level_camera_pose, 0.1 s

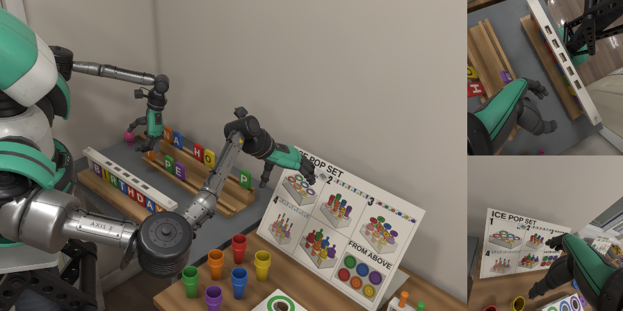R 147 684 956, 10 99 14, 97 -12 20, 96, tips 15 -12 123, 21 106 124, 4 106 125, -13 107 122, -28 104 102. L -320 829 1381, -72 67 20, -47 -68 57, 58, tips 15 -10 124, 24 -83 125, 6 -83 126, -10 -40 66, -22 -39 60. Base. Camera 993, 1 54 84, 100 -2 0
R537671489510599514597488520096t500500500i500500500m500500500r500500500l500500500 L420707595428567520453432557058t500500500i500500500m500500500r500500500l500500500 B500500500

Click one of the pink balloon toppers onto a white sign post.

L420706599421561508444424533058l501500499
